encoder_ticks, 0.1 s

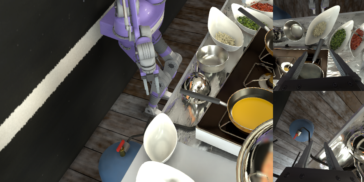R joints 52 23 128 9 81 5, 272 -569 827, 7 -4 -100, 84 53 4, 39. L joints -22 37 63 -3 82 22, 545 -46 1084, 0 0 -100, 0 100 0, 80. Torso joints 277. Camera 847 -1561 2022, -39 58 -72, 88 46 -11
2643,2313,3506,2146,2966,2104,39,1796,2468,2769,2012,2984,2303,80,277

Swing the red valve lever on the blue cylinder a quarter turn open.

2692,2391,3549,2139,2981,2137,42,1796,2468,2769,2012,2984,2303,80,276
